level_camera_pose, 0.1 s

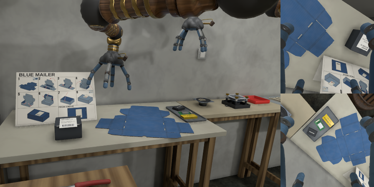R 305 19 1261, 1 100 -1, -92 1 -39, 195, tips 0 -110 179, 109 0 179, 0 109 179, -109 0 179. L -157 227 1078, -8 98 -18, -1 -19 -98, 195, tips 0 110 179, 110 0 179, 0 -110 179, -110 0 179. Base. Camera 457, 1 24 97, 100 -5 0
R576505565501600499408501461195t500500500i500500500m500500500r500500500 L461557519492598482499481402195t500500500i500500500m500500500r500500500 B500500500

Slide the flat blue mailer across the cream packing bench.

R575511562503600499403503476195 L461559520493598481498481402195
